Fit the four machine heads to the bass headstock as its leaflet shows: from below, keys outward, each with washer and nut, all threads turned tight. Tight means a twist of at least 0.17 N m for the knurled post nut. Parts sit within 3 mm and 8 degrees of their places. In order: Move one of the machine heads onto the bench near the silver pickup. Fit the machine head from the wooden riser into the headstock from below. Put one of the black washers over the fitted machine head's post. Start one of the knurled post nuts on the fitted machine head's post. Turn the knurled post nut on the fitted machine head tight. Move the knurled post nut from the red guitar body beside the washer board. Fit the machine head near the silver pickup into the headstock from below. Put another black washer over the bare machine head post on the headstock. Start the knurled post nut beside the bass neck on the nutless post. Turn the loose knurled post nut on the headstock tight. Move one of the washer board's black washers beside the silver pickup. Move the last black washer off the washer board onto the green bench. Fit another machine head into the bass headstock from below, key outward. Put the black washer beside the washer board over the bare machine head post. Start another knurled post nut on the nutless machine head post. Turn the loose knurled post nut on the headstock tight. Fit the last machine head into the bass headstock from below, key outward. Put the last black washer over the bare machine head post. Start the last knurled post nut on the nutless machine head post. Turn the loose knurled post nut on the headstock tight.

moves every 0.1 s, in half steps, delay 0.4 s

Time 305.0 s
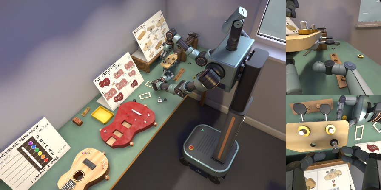C548 R526829651477597497442484420036t500473629i512526631m488526631e598806613 L545854633568505573572509431056t500472606i512397629m488400631e551811539

R595530466525458502500 Li500494494
R599554461518466491500
R597566460509476484500
R593576459503486478500 Li500496496
R586578461499492477500
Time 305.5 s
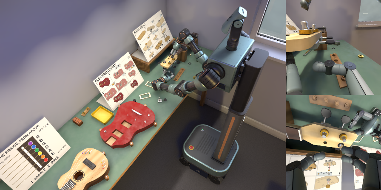C548 R542824651459591508473497404036t500473629i512526631m488526631e613818607 L545854633568505573572509432056t500472606i512398630m488400631e551811539

R584580460496496473500
R584578460495500471500 Li500497497
R583574459492502472500
R575564463492504474500
R565554468493504477500 Li500497497
